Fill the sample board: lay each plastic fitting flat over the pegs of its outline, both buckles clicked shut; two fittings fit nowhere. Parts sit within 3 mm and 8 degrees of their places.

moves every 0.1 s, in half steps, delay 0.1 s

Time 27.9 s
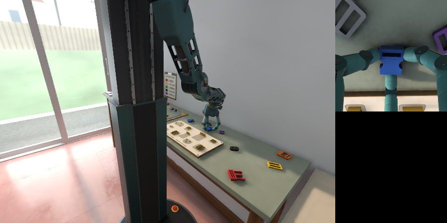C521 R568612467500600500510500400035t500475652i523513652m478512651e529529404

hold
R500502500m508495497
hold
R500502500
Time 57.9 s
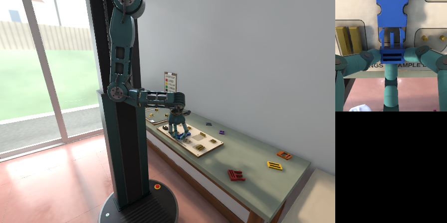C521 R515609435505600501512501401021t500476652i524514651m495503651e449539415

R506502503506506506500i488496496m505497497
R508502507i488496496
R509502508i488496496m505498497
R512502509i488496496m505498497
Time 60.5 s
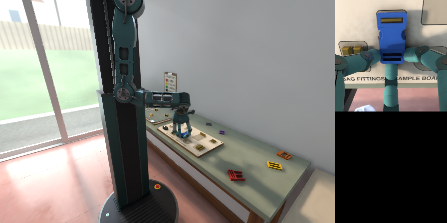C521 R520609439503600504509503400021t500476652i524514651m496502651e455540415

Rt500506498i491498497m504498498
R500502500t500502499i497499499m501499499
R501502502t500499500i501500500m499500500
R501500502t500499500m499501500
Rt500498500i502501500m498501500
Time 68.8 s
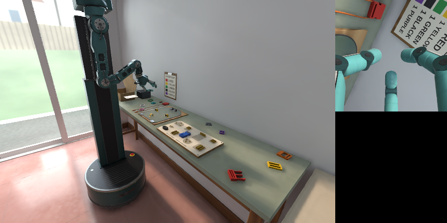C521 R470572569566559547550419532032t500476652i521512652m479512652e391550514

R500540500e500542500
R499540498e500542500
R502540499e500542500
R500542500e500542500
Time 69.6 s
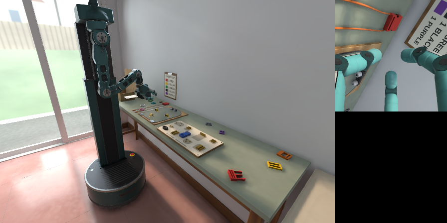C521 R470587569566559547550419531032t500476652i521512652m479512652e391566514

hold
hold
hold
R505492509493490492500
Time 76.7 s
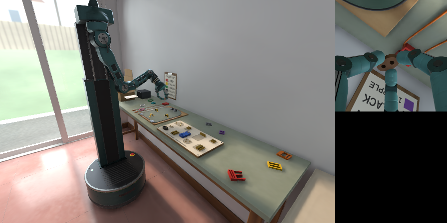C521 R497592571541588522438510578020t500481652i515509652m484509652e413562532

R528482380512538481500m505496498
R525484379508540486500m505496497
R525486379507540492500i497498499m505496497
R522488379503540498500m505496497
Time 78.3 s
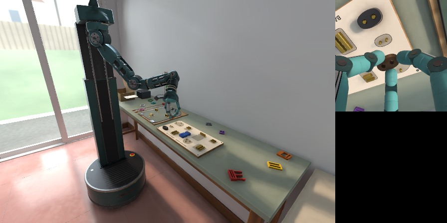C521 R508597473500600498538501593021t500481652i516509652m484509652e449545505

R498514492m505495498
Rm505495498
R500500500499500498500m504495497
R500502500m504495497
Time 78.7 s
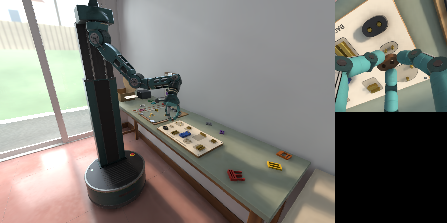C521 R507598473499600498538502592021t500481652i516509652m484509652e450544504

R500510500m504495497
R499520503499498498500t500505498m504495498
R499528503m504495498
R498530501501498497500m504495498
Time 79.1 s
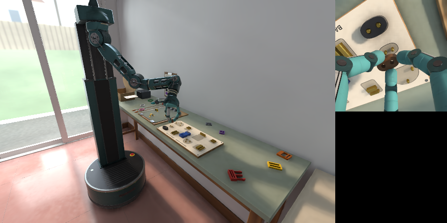C521 R507602473500600498537502593021t500481652i516509652m484509652e449545504

R500524500m504495497
R500518500m504495497
R500512500m504495497
R500510500m504495498
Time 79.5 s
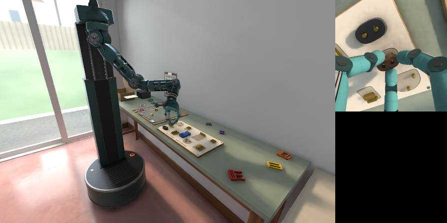C521 R507606473501600499537501593020t500481652i516509652m484509652e449545504

R500510500m504495498
R500508500m504495498
R500508500t500504498m504495497
R500508500m504495497
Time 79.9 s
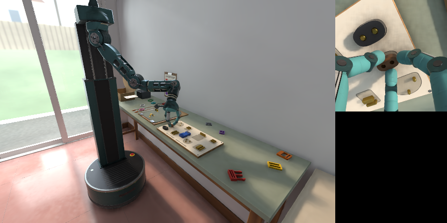C521 R507608473501600498537501593021t500481652i516509652m484509652e449545504

R502506499i497498498m504495498
R502506499m504495498
R500504500m504495498
Ri498498499m504495498
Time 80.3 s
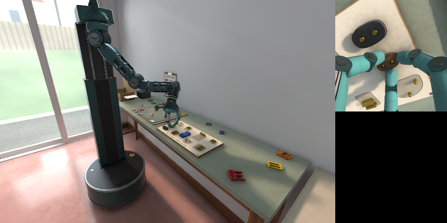C521 R507609473501600498537501593020t500481652i516509652m484509652e449545504

Rm504495498
R500502500m504495498
Rm504495498
Rm503495498
Rt500502499i499499499m502498499
Rt500499500i501500500m499500500
hold
Rt500498500i502501500m498501500
Rt500498500i502501500m498501500
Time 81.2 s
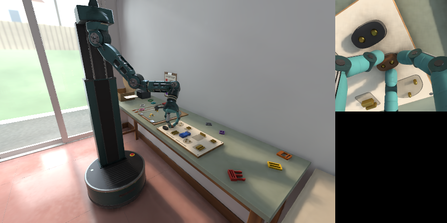C521 R507609473501600498537501593023t500479652i516509652m483510652e449545504

Rt500498500i502501500m498501500
Rt500498500i502501500m498501500
Rt500498500m498501500
R500496500i502501501
R500490500t500498501i502501501m498501501
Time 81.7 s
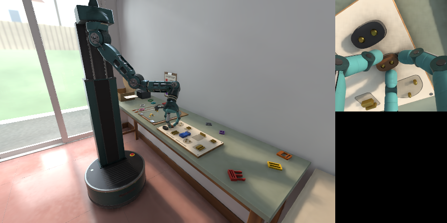C521 R507609473501600498537501593027t500477652i518510651m481511652e449545504

R500480500t500500501
R500470500
R500464500
R500464500
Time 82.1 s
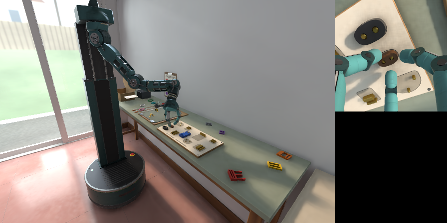C521 R507604473501600498537501593029t500477653i519511652m480512652e448545504

R500476500
R500490500
Ri501501501
hold
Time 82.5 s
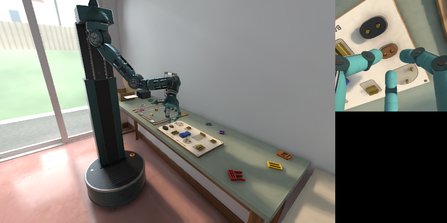C521 R507600473501600498537501593030t500477653i520512653m480512652e449545504

Rt500499500
R501486513496494493500t500493500i505503500m495503500
R499468535493486483500t500488500i510506500m490506500
R496464565491478473500t500484500i514508500m486508500
R492468590488468463500
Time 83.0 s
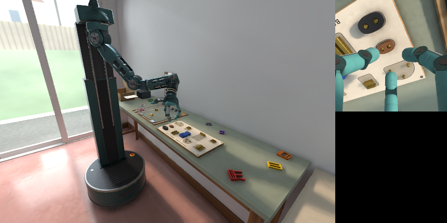C521 R508596478509599495531502595046t500467653i527516653m473515652e441551509

R489474608487460457500
R489478617486458455500
R489484622489456460500
R489490622490452467500
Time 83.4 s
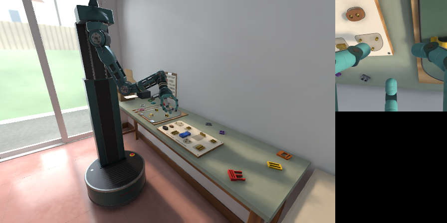C521 R506590500540591493504506600065t500459653i535520653m465520653e420562518

R488494623491452473500
R488494623492452479500
R488496623493452488500
R488498623493452495500
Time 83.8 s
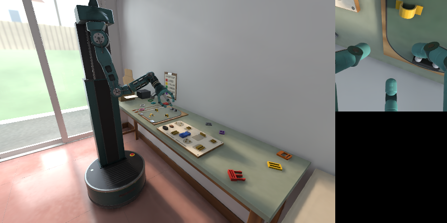C521 R504588526556582504472515595065t500459653i535520653m465520653e407565521

R486502624491452505500
R485504622489452513500
R485506622486454520500
R485508622483454526500
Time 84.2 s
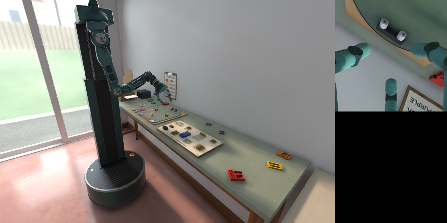C521 R501589552549586516441519578065t500459653i535520653m465520653e410564526

R483510623479454531500
R482512621477456536500
R481518615475460537500
R482524605475462537500
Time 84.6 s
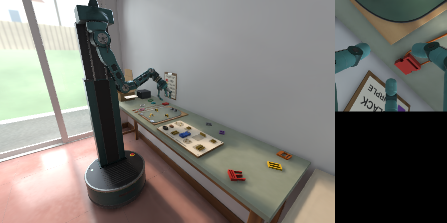C521 R496592578522597512416513552065t500459653i535520653m465520653e422557541

R483530583479470531500
R488534560485480522500
R491528533492490514500
hold
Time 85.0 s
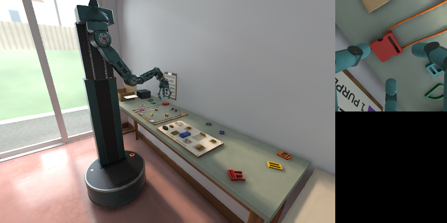C521 R493598594501600500406501534065t500459653i535520653m465520653e430548553

hold
R501498497502500499500
hold
R506510499
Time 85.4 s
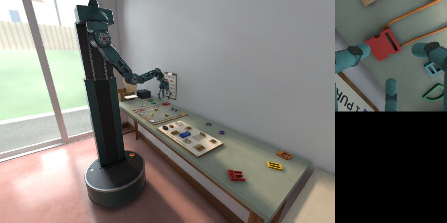C521 R492599594500600500406500533065t500459653i535520653m465520653e430548553

R514526496
R519534496
R517536497501502497500
R509534499
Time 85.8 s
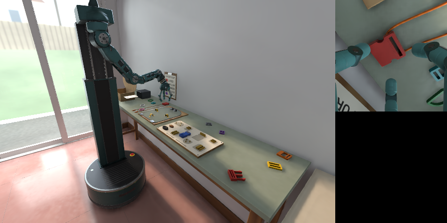C521 R496605594500600500406500534065t500459653i535520653m465520653e432547553

R502534499
R499528498500500500500
R499520498
R500510500
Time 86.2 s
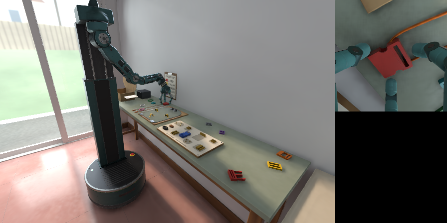C521 R496611593500600500406500534065t500459653i535520653m465520653e432547553

hold
hold
Rt500502500i498499500m501499500
Rt500507500i493496500m506497500
Rt500513500i489494500m510494500
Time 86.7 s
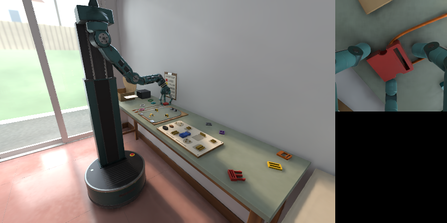C521 R496612593501600500406501534057t500463653i531518653m468519653e432547553

Rt500503499i498499499m502499499
Rt500503498i496498498m505497498
Rt500507497i493496496m510494496
Rt500509498i490494497m512493497
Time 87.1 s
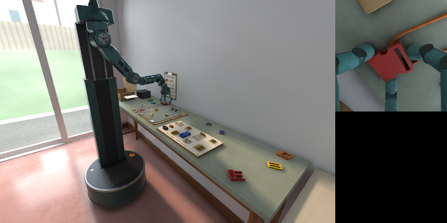C521 R496612593501600500406501534051t500465652i527516651m470518652e432547553

hold
Rt500508498i492496498
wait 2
R500488500
R500472500502502499500
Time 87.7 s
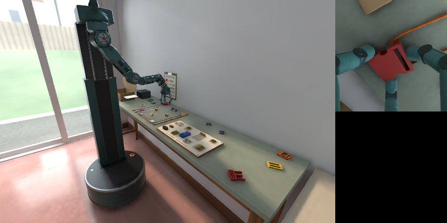C521 R496611593501600500406501534050t500466652i527516652m470517652e432547553

R496448500506514494500
R490430499512526489500
R486430499520540482500
R481446499525548479500
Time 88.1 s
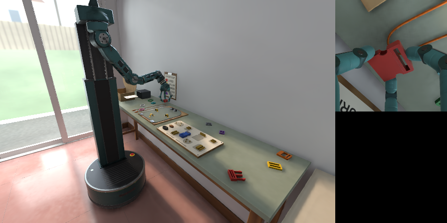C521 R495598594509599508413504550050t500466652i527516652m470517652e428551551

R480462498528552481500
R480470498530552485500
R481476499534552487500
R481480499535552489500
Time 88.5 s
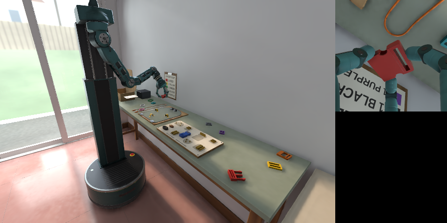C521 R491592594525594521435501576050t500466652i527516652m470517652e422555547

R479484500537550492500
R478486499540548493500
R480488498542546497500
R480490498544546500500m510493496
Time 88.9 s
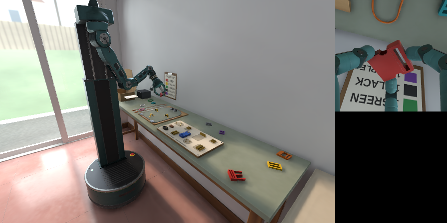C521 R487588594543583536469476592050t500466652i527516652m470517652e417559542

R480492498546544504500
R478494499547542505500m510493496
R478494499548540507500m510493497
R477496497549538509500m510493497
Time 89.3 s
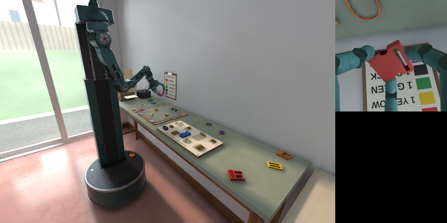C521 R483586594552572546495449586050t500466652i527516652m470517652e412562536

R477498497551536512500m510493497
R476500498552536514500m510492497
R476500498552534518500m510492497
R475500496551532521500m510492497
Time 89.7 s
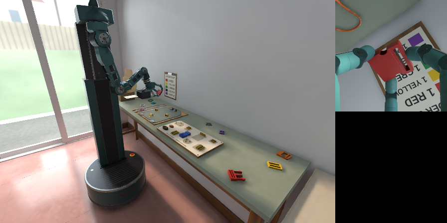C521 R478585594560557556524420555050t500466652i527516652m470517652e405564528

R475502496551530524500m510492497
R472506495550528527500m510492497
R472508495547524529500m510492497
R472508495543522531500m510492496
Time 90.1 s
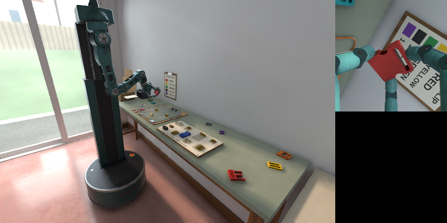C521 R473586593563549561545414522050t500466652i527516652m470517652e398566520

R477508497536518526500m510492496
R483506498526514522500m510492496
R490504499514506513500m510492497
Rm510492497
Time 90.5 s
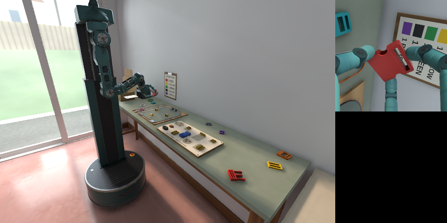C521 R469587593562545564561421496050t500466652i527516652m470517652e394566516

R500500500m510492497
Rm510492497
R500498500500500500500m510492497
R500492500m510492496e500492500
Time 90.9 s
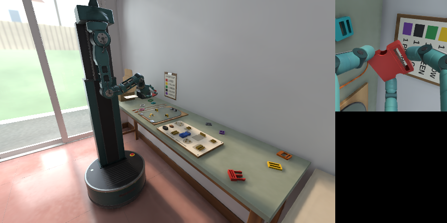C521 R468587592562545564562422496050t500466652i527516652m470517652e394566516

R500480500m510491496e500480500
R500466500m510491496e500466500
R500454500i493496498m509492497e501458502
R500444500m509492497e504456502
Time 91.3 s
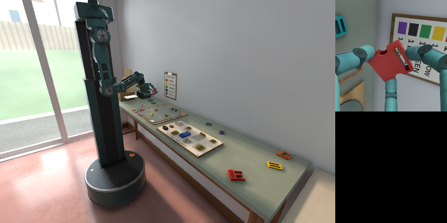C521 R468579592562545564562422496050t500466652i527516652m470517652e394560516

R500448500m510491497e503458501
R500456500m510491496e500458500
R500460500m510491496e500458500
R500460500m510491496e500458500
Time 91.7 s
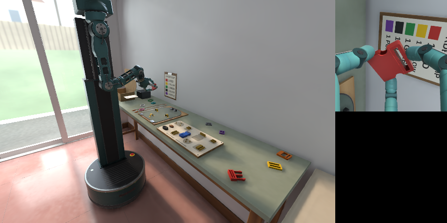C521 R468569593562545564562422496050t500466652i527516652m470517652e394551516

R498460501m509491496e500458500
R500460500m509491496e499458498
R500460500m509491497e499458498
R500460500m509491497e499458498
